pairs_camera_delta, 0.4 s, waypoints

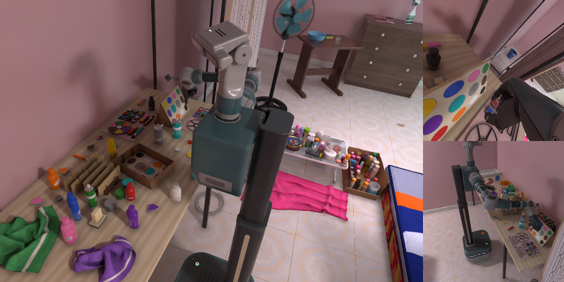R -137 -227 1680, -7 79 61, 7 -61 79, 16, tips 15 25 125, 15 69 125, 6 43 74, -10 41 66, -21 39 60. Base. Camera 988, 9 -79 -61

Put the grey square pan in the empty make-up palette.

position x=-92 y=-2 z=-124 rotation rx=+2.1 ry=-17.6 rz=-15.7 grip=-1 thumb thumb_x=+0 thumb_y=+0 thumb_z=+0 index index_x=+0 index_y=+0 index_z=+0 middle middle_x=+0 middle_y=+0 middle_z=-1 ring ring_x=+0 ring_y=+0 ring_z=-1 little little_x=+0 little_y=+0 little_z=+0 | base forward=+0 left=+0 turn_left=+0.0
